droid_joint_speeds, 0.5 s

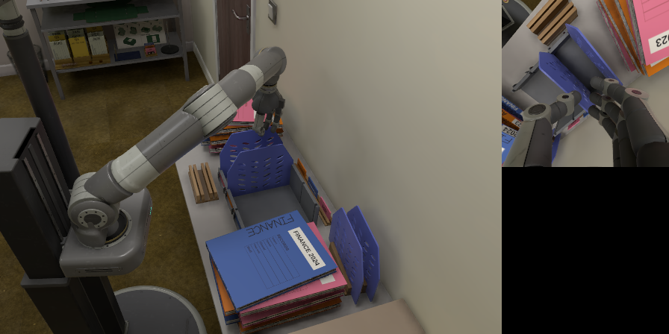R joints -6 51 61 78 -65 86 -18, 532 444 281, -3 10 -99, 51 86 7, 14, tips 0 -19 176, 30 17 178, 0 17 178, -30 17 178. Torso joints 732. Base. Camera 413 -758 1181, 5 74 -67, 100 -5 1

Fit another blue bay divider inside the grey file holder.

[0.10, -0.07, -0.10, 0.01, 0.12, 0.00, 0.55, 0.91, 0.000, 0.000, 0.000, 0.000, 0.000, 0.000, 0.000, 0.000, 0.000, 0.000, 0.000, 0.000, 0.000, 0.000, 0.000, 0.000]
